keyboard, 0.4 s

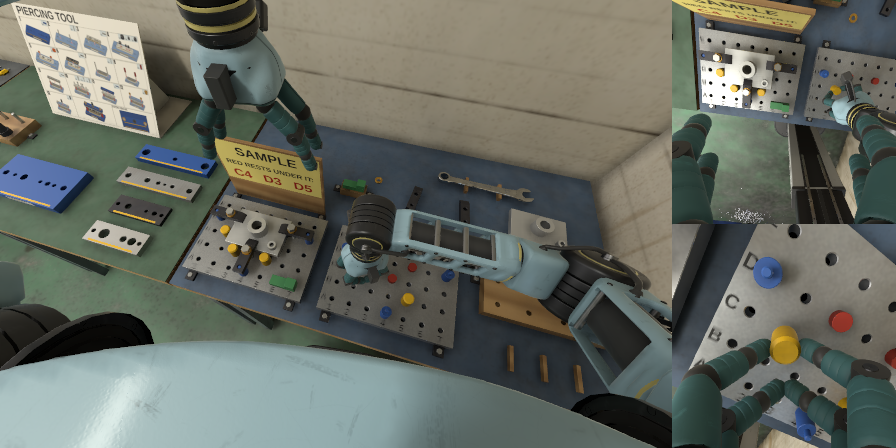R 56 568 198, 2 100 2, 96 -3 28, 17, tips 19 -16 131, 19 18 131, -19 6 127, -19 -6 127. L -95 258 261, 0 100 0, 99 0 -15, 112, tips 19 66 131, 19 -66 131, -19 -66 131, -19 66 131. Base. Camera 634, 0 87 49, 100 0 0

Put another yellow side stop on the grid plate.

R> d1 f8 x15
